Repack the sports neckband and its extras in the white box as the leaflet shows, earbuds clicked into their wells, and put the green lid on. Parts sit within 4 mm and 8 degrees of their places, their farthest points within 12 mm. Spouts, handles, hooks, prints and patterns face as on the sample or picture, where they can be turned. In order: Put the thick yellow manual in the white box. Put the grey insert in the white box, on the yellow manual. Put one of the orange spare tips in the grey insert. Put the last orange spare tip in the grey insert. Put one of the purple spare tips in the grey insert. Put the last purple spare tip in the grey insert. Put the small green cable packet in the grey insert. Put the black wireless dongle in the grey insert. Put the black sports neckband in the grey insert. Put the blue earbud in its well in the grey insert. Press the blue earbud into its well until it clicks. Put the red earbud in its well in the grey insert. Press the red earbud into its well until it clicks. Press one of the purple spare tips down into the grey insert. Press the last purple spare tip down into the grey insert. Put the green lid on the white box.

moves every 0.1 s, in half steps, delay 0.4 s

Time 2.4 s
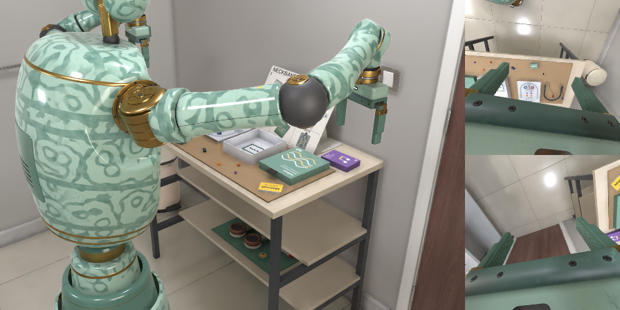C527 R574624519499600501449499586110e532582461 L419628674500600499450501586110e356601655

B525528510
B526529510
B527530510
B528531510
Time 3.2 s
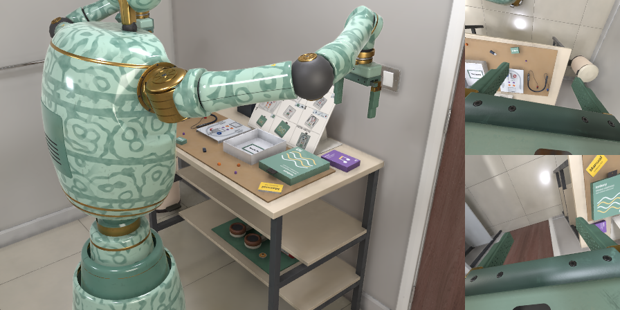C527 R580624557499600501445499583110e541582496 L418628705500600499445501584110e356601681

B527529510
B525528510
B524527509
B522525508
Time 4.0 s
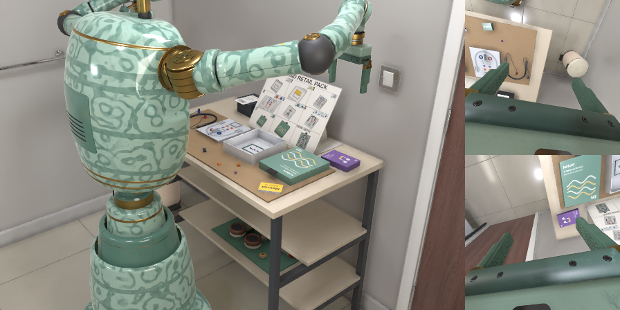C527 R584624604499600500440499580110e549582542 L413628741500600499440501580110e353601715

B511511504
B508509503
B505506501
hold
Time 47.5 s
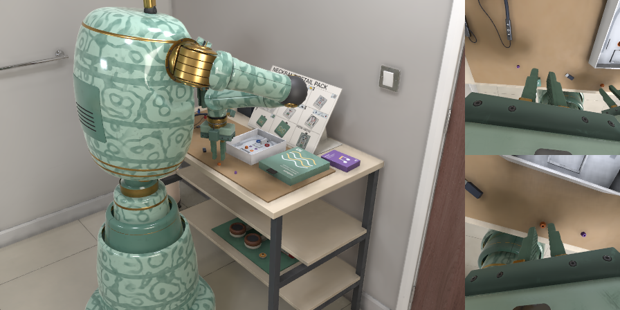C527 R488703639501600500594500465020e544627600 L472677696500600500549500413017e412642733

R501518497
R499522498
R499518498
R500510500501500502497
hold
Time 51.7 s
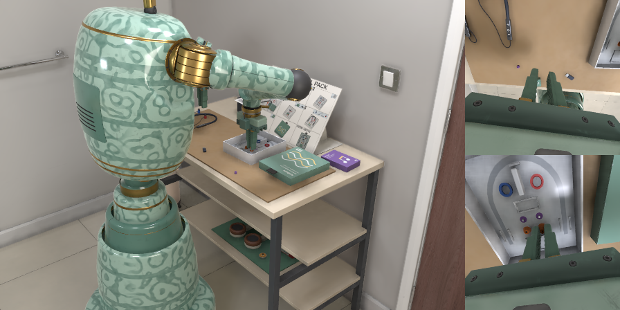C527 R517703659500600500566500425009e547622599 L472677696500600500549500413017e412642732

R499506498500500500497
R499506498
R499506498500500500509
R499508498
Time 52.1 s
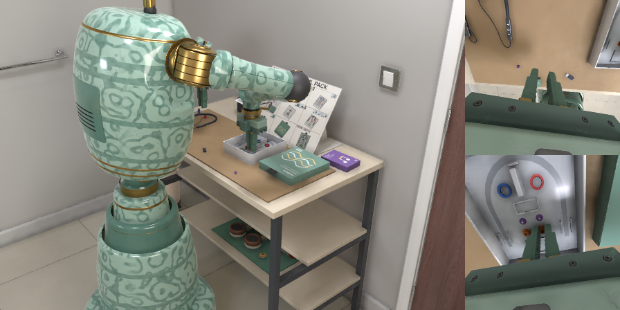C527 R517704659500600500566500425009e546623599 L472677696500600500549500413017e412642732

R499510498
R499510498500500500509
hold
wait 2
R499504498 L485500505500492500500
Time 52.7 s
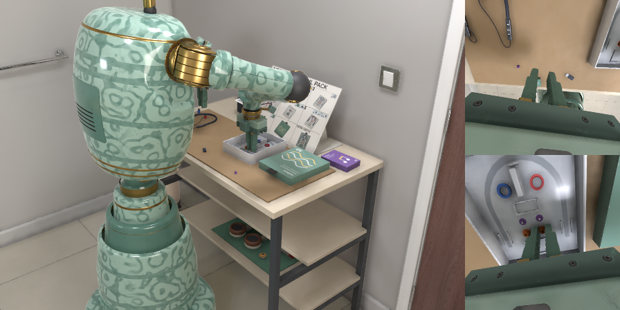C527 R517705659500600500566500425011e546624599 L472677696500600500549500413017e412642732

R499500498498500501510 L465504514500482500500
R499498498498500501509 L436518524500470500500
R498494501 L416538532500460500500
R499484498 L419564528500462500500e383518475
R502470493 L440582523500472500500e404528462
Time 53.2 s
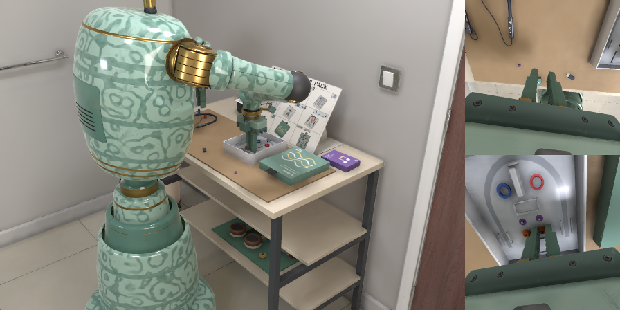C527 R517705659500600500566500425021e546624599 L470677697500600500553500415017e411641733

R510444475500492500500 L467584514500484500500e440530462
R521418450500484500500 L487574505e469530466
R532404417498472501500 L497550499
R542404390498464501500 L501526497
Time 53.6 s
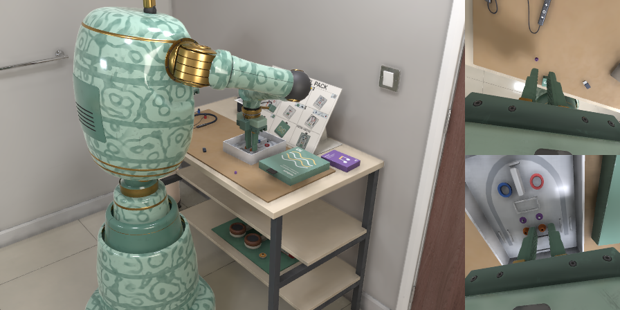C527 R517702659500600499566500425020e546623599 L454688703500600500573500432017e390643731

R545426376498460501500 L500510500
R547450375498458501500 L500502500
R539476393498464501500
R530492417496472501500
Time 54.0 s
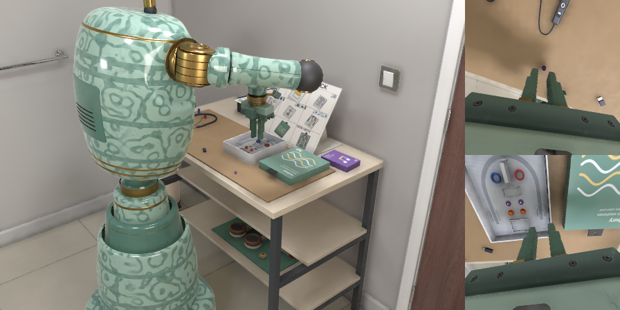C527 R523685646500600500577500436020e552612588 L451702704500600499576500435017e381648725

R518500449496484501500
R508500476498492501500
R504500492
R501500497
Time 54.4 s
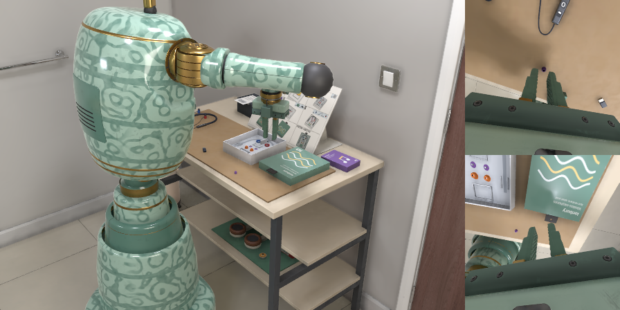C527 R532676620500600500592500462020e552604553 L451702704500600500576500435017e381649724

hold
hold
L499502498
L501506496
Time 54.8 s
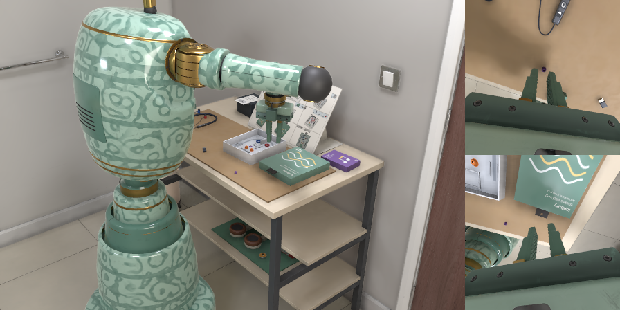C527 R533676617500600499594500465020e551604550 L451702704500600500576500435017e381649724

L501510496
L502510495
L501510496
L499510498
L500510500
L500510500
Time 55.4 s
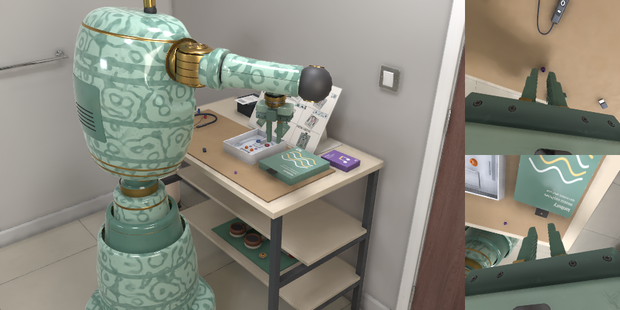C527 R533676617500600499594500465020e551604550 L451704703500600500576500435017e381650723

L500510500502500499500
L500510500
L499510498
L499510498
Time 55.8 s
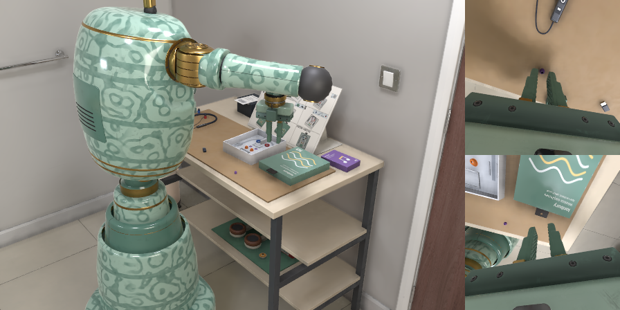C527 R533676617500600499594500465020e551604550 L451706703500600500576500435017e381651722

L500510500
L498510501
L498510501
L500500500
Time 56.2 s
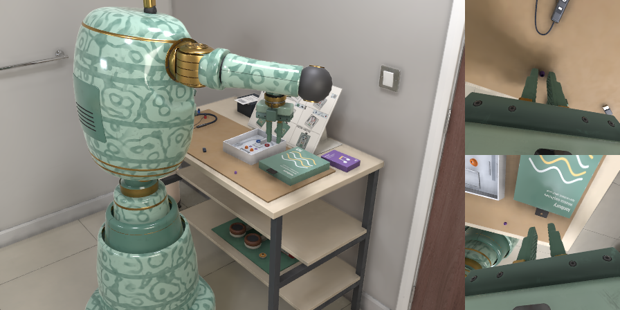C527 R533676617500600499594500465020e551604550 L451709703500600500576500435017e381652721

hold
hold
hold
hold
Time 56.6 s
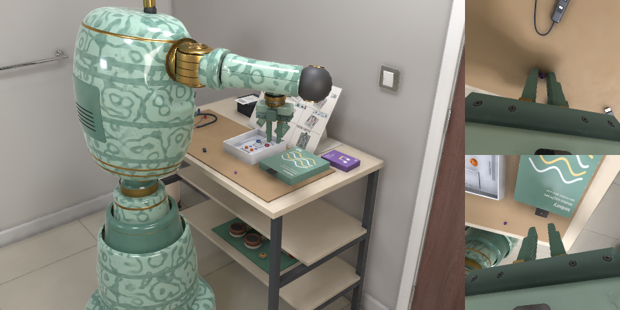C527 R533676617500600499594500465020e551604550 L452710703501600500576500435017e381652721

hold
L497496499
L495494498500500500497
hold
hold
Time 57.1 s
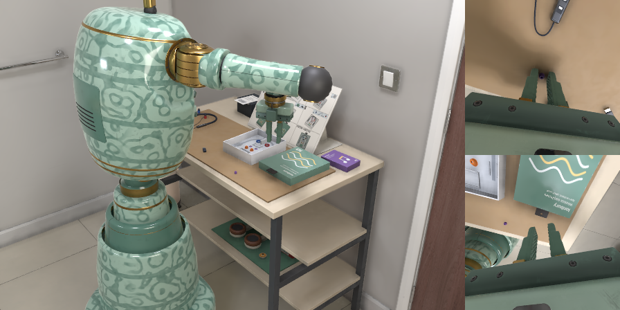C527 R533676617500600499594500465020e551604550 L452710703500600500576500435017e381652721

L500500500500500500497
hold
L500498500500500500497
hold
